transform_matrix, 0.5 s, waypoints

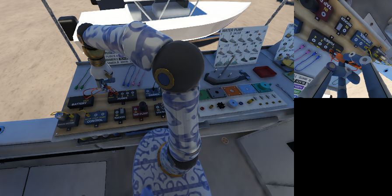R 409 298 222, -1 9 -100, -11 99 9, 19, tips 0 28 101, 12 2 144, -12 3 144. Base. Head -8 55. Camera 12 141 649, 57 -8 -82, -14 -99 0
matrix: -0.994 -0.111 -0.008 0.409 -0.111 0.990 0.086 0.298 -0.002 0.086 -0.996 0.222; gripper: 0.019; thumb: 0.000 0.028 0.101; index: 0.012 0.002 0.144; middle: -0.012 0.003 0.144
base: 0.000 0.000 0.000
head: -0.141 0.958

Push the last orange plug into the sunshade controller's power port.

matrix: -0.991 -0.112 -0.077 0.354 -0.136 0.828 0.544 0.367 0.003 0.549 -0.836 0.132; gripper: 0.015; thumb: 0.000 0.028 0.102; index: -0.010 0.001 0.132; middle: 0.009 0.001 0.132
head: -0.141 0.955
